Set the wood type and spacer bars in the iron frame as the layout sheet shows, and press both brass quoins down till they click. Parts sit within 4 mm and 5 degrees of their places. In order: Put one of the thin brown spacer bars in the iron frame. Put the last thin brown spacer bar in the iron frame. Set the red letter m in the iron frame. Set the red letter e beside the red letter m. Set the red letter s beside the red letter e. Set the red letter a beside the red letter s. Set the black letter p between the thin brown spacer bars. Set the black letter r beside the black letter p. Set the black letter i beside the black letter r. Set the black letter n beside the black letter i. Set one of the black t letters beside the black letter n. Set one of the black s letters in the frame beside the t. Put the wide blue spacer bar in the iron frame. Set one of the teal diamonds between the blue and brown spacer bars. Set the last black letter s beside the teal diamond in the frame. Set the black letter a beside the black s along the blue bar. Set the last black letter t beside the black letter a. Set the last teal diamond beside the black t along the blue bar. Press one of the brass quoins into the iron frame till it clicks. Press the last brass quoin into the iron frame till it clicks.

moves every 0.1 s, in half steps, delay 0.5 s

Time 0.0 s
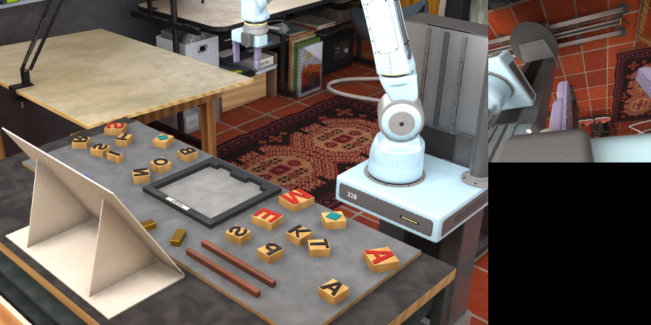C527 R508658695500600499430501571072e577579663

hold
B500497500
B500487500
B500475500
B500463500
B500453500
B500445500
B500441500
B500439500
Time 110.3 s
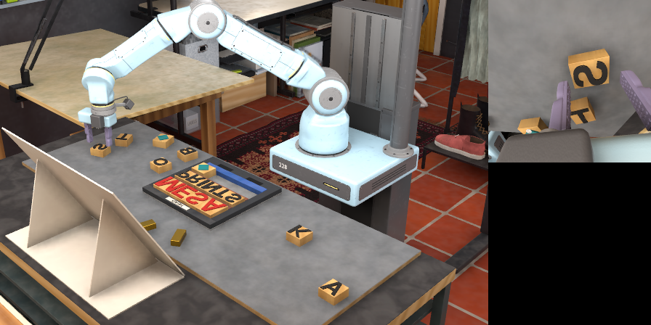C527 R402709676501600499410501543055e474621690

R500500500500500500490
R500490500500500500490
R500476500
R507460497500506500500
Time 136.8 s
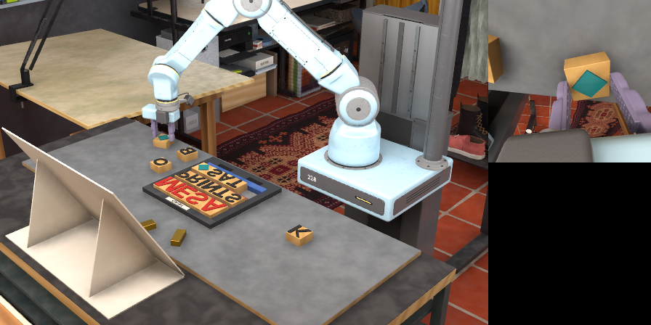C527 R445711691501600499409501541043e506606687

R506456491500496500500
R517454479500490498500
R537466455500478498500
R557482429500468500500
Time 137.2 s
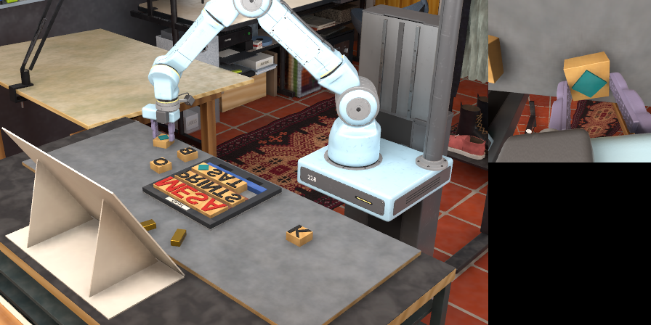C527 R445710691500600499409500541042e506605687

R569492415500460500500
R574498408500458500500
R575500406500458500500
R575500406500458500500
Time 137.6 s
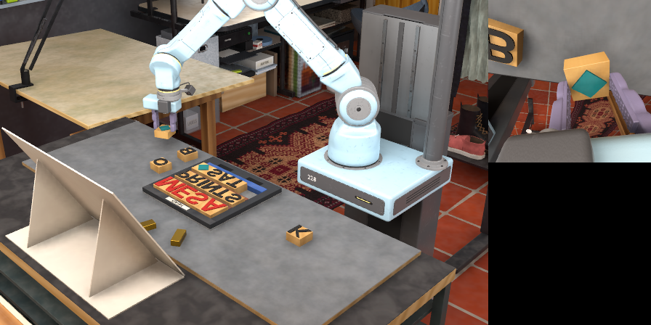C527 R448702687500600499407501536042e511601686

R575500406500456500500
R575500406500456498500
R574500408500458498500
R575500406498458500500
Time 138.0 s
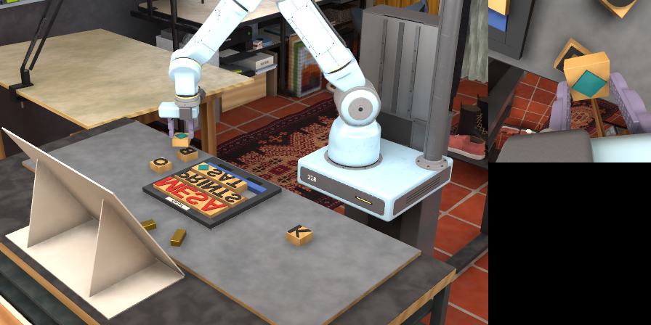C527 R463700669500600499400500506042e520594680

R575500406498458500500
R575500406500458500500
R572502412500460500500
R566504419500462500500
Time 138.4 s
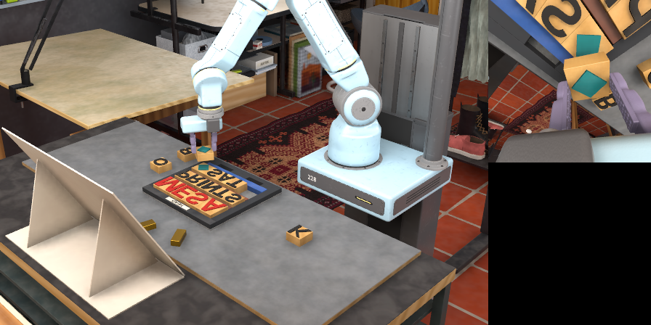C527 R482700646501600500405501469042e530588671

R548512441500472500500
R528516466498486500500
R511510486499494498500
hold
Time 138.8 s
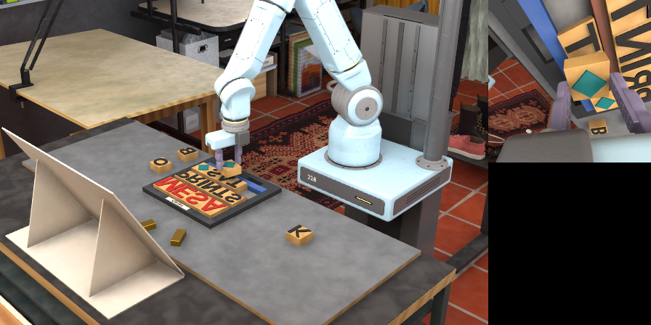C527 R498700626500600500419500441042e535587663

R500500500500500500500
R500500500
hold
hold
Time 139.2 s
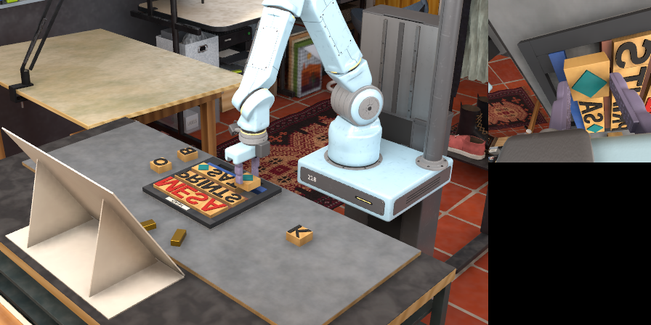C527 R506703617501600500428501430042e535588658

R500504500
R500508498
R500512498
R500514500
R497510503
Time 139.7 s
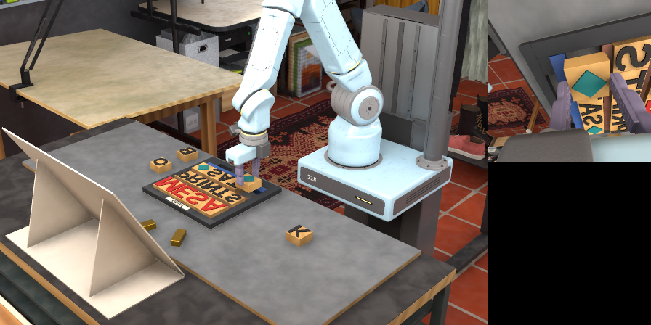C527 R506703617501600500428501430042e535588658

R495506503
R497508503
R500514500
R500516500e497506485
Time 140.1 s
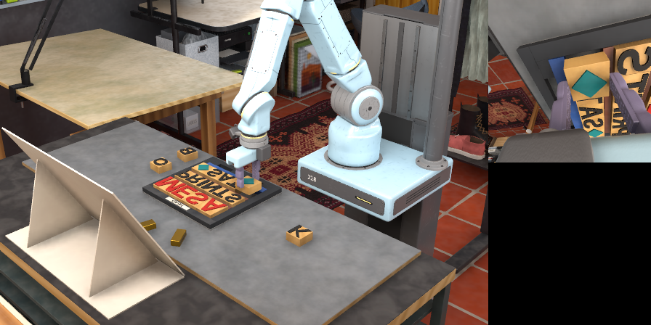C527 R506705617501600500429501430042e534589657

R500514500
R502512500
R502510500
hold
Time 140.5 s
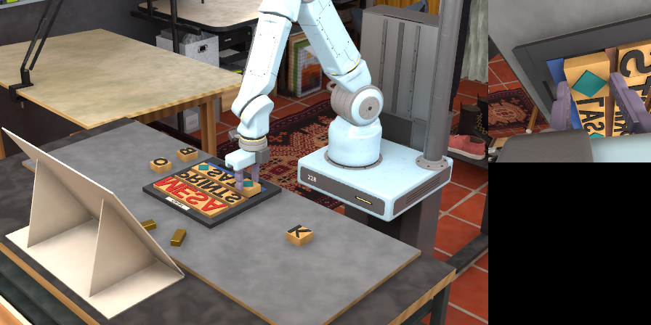C527 R505707617501600500428501430042e532590656

hold
hold
hold
R502502500500500500510
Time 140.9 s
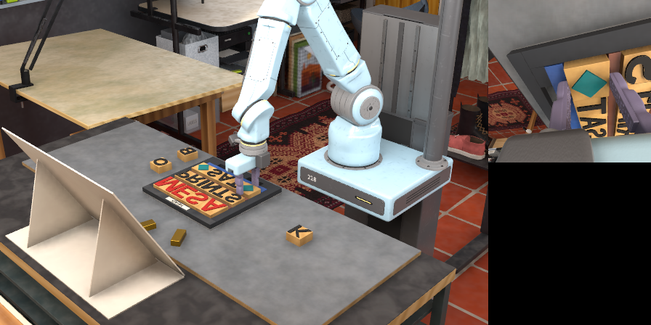C527 R506710617501600500428501430042e531591654

R502502500500500500503
R500494500
R500480502
R492470498498502500500
R478466489495502495500
R450472476490504490516
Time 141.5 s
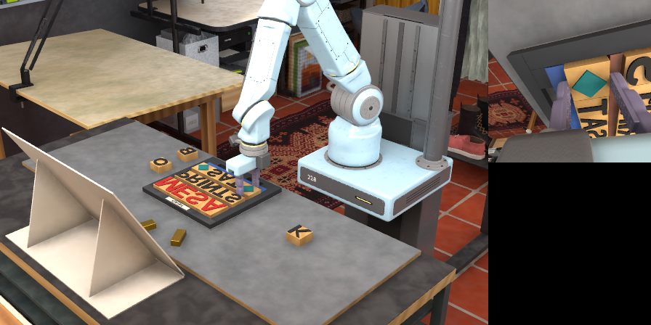C527 R506710617501600500428501430046e532591654

R424484464485508486500
R406494454479510483500
R401498450478510481500
R397500450478510481500
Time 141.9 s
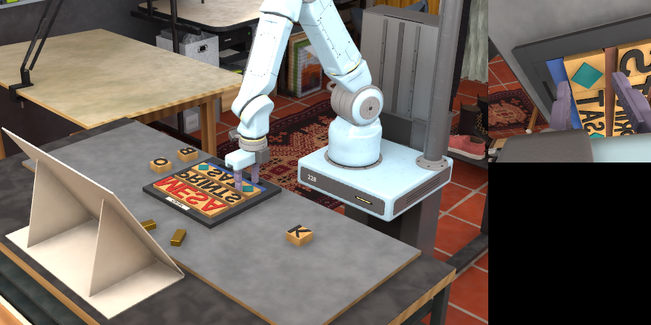C527 R504705616502600498428500431046e533589657

R397500450476510480500
R399500450475512482500
R397500449475512484500
R401502450477510484500
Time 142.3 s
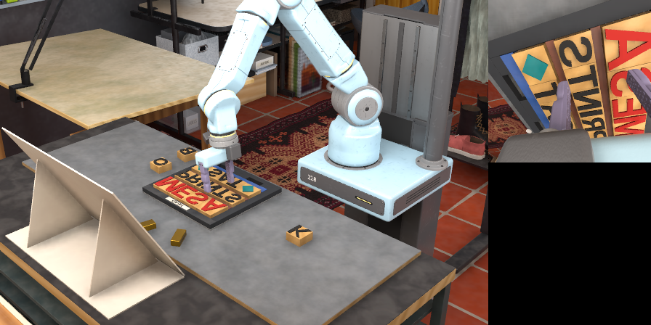C527 R485702607514598484424501436062e517598661

R406504452477510484500
R425510462482508488500
R452516475487504493500
R477514484493502496500
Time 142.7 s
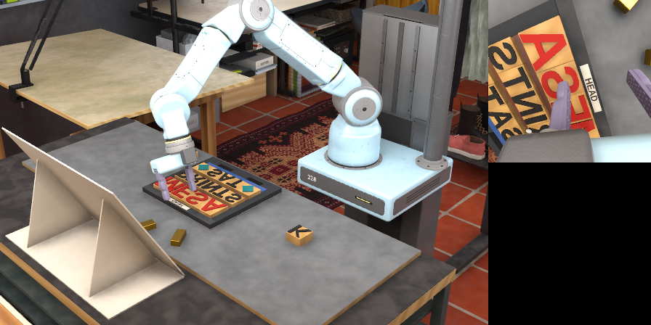C527 R465702597524592468419501441062e503610663

R491508494
hold
hold
R501510494
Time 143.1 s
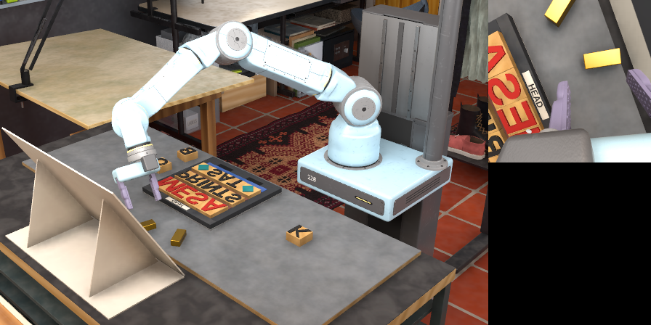C527 R446703588531582453416501446062e489632661

R503522488500502500500
R504532484
R504536484
R503532486
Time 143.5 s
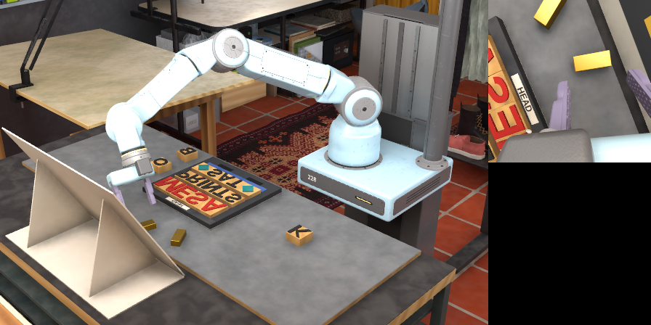C527 R445704587532581451416501446062e488634660

R502522492500500500460
R501510496500500500460
R500502498500500500460
R500500500500500500460
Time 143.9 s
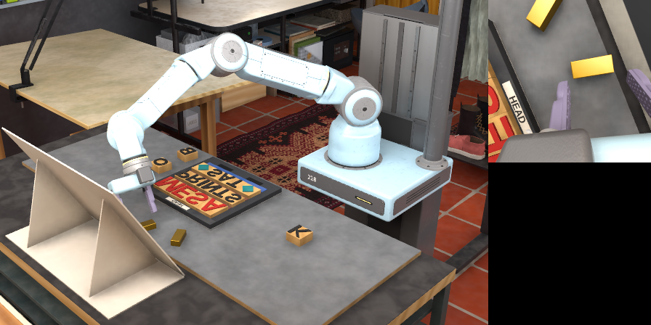C527 R446711584531581451415501447062e487638658

R500500500500500500490
R500500500500500500490
R500496500500500500490
R500482500
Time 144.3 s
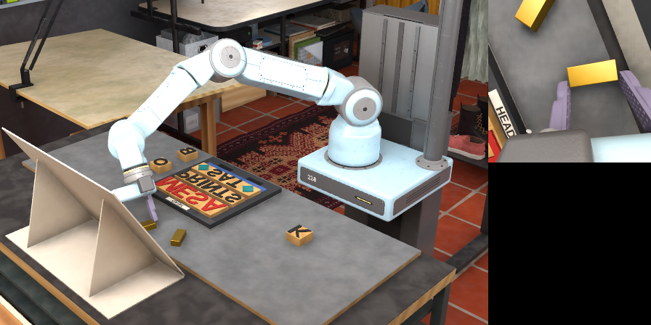C527 R446714583531581451415501447049e486640657

R500464500
R500450500
R503444505503504503500
R515454524516516510500
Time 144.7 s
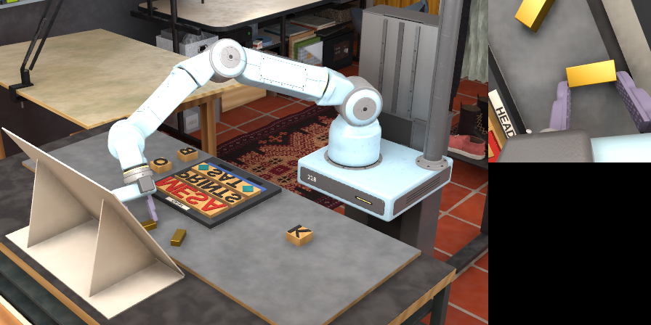C527 R446713583532581451415501447049e486640657

R529468544529528515500
R538486558541538518500
R542498567549542518500
R547500572552544514500
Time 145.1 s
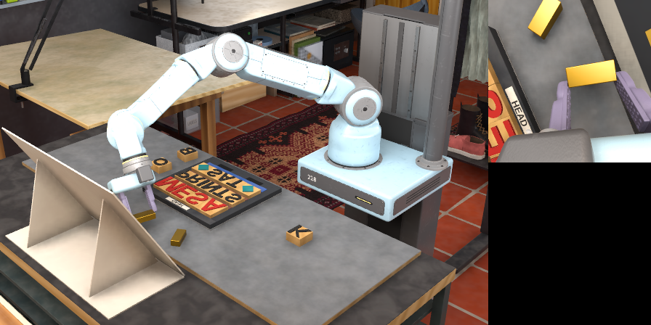C527 R446705583531582451415501447049e488636657

R547500572553546510500
R549498573554546506500
R551498573555544500500
R554498576556544497500
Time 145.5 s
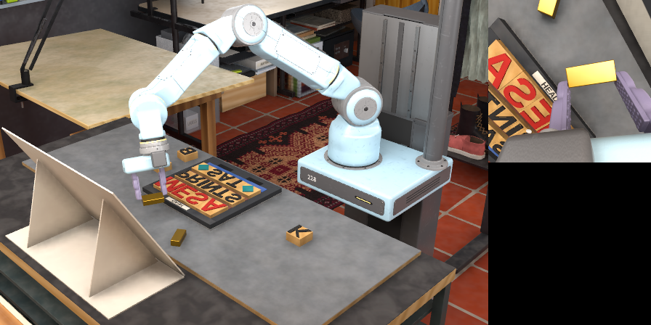C527 R454700595509596473404501473049e504612655

R555498572555544492500
R558496571555546486500
R558496571554546480500
R560496569551546475500
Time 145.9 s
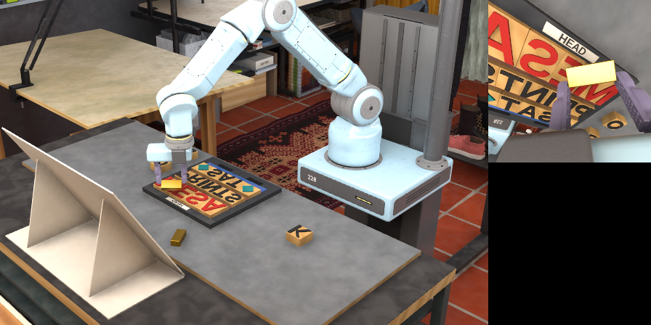C527 R465700611502599511400501508049e519603644

R560498567548544472500
R557500562544542471500
R551506553537538472500
R533522534523526479500
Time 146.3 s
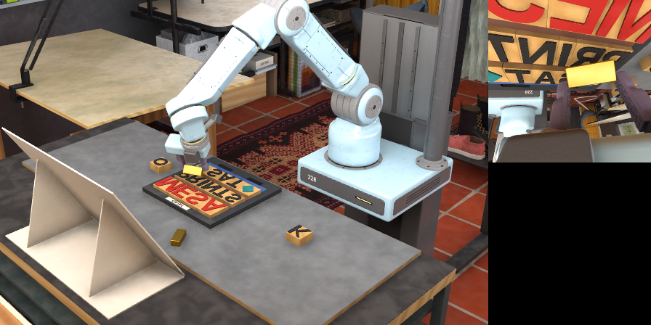C527 R477699627521587545409500541049e523605636

R513532515510512490500
R503522503
R502508500500500498500
hold
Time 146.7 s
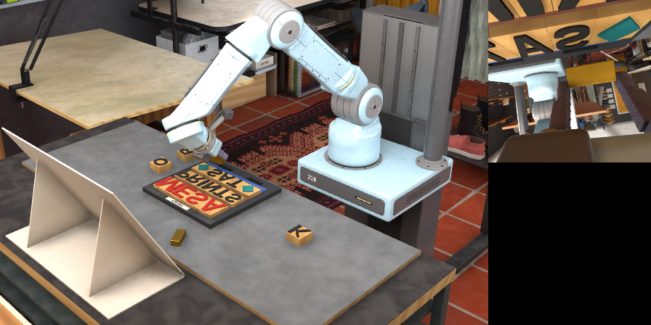C527 R489699640552563558426499568049e518611633

hold
R500506498
R500512498
R500512500
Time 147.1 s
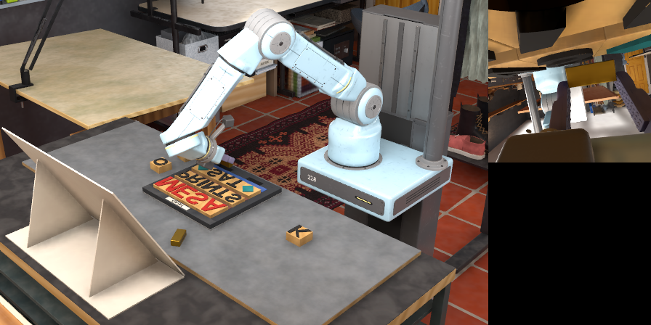C527 R491704642558557558430500571049e515615631

R500508500
R500508500
R500510500
R500510500
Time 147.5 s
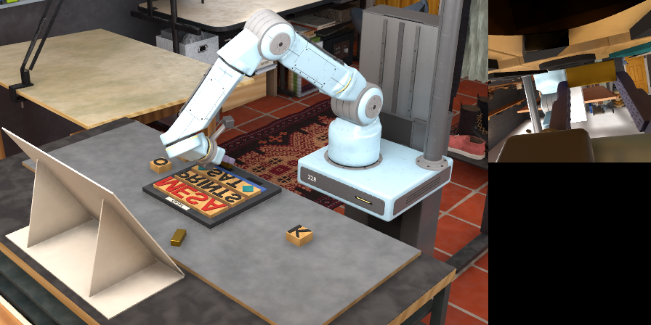C527 R491705642558557558430500571049e514616631

R500510500
R500510500
R500508500
hold
